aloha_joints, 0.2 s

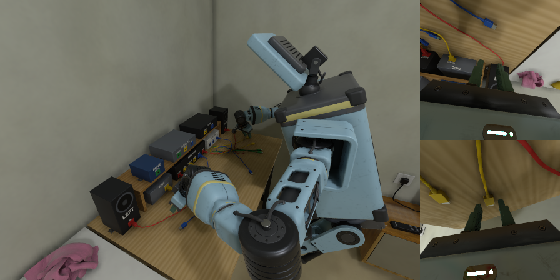R joints 68 55 -55 93 46 -109 141, 451 -471 27, -19 -47 -86, 93 -37 0, 35. L joints 108 87 -97 126 58 -57 49, 460 409 139, 50 0 -87, 0 100 0, 28. Torso joints 421. Base. Camera 105 805 706, 41 -78 -48, -89 -46 -1
[1.884, 1.510, -1.697, 2.201, 1.017, -0.994, 0.859, 0.25, 1.179, 0.956, -0.968, 1.622, 0.800, -1.896, 2.456, 0.32, 0.421, 0.000, 0.000, 0.000]

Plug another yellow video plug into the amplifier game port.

[1.884, 1.510, -1.698, 2.201, 1.017, -0.994, 0.859, 0.25, 1.168, 0.949, -0.971, 1.608, 0.789, -1.878, 2.456, 0.32, 0.421, 0.000, 0.000, 0.000]
